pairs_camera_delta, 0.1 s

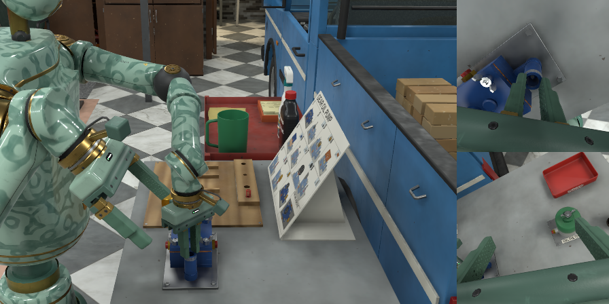R -114 92 825, 67 68 30, -12 50 -86, 110. L -85 214 1219, 1 91 41, -71 29 -64, 19. Base. Camera 763, 1 -92 -40

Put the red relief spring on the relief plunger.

R: position x=+0 y=+0 z=+0 | L: position x=+0 y=-19 z=-8
